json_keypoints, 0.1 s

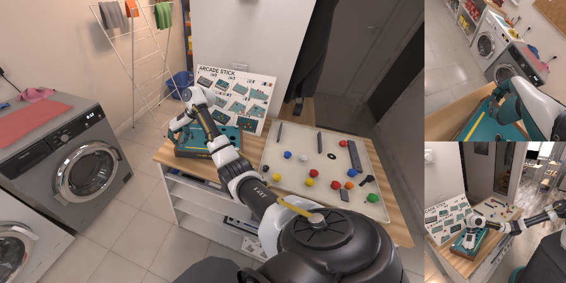R 581 -290 93, 0 0 -100, 51 86 0, 14, tips 16 33 124, 24 61 125, 7 63 125, -10 43 56, -22 42 51. Base. Head -38 42. Camera 71 -56 611, 57 -45 -69, -61 -79 1
{"arm": {"points": [581.2, -290.3, 213.0, 572.6, -304.6, 93.0, 589.6, -275.5, 93.1], "thumb": [15.6, 33.4, 123.8], "index": [24.0, 61.5, 124.8], "middle": [7.1, 62.7, 124.7], "ring": [-10.0, 43.3, 55.6], "little": [-22.0, 42.1, 50.7]}, "base": [0.0, 0.0, 0.000], "head": [-0.662, 0.733]}

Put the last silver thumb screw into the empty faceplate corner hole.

{"arm": {"points": [582.2, -289.9, 207.2, 576.9, -298.4, 87.2, 587.2, -280.9, 87.2], "thumb": [15.5, 42.6, 120.9], "index": [23.5, 59.3, 124.2], "middle": [6.7, 55.9, 121.9], "ring": [-10.4, 42.9, 55.7], "little": [-21.3, 41.3, 51.4]}, "base": [-0.1, 0.0, 0.001], "head": [-0.661, 0.733]}
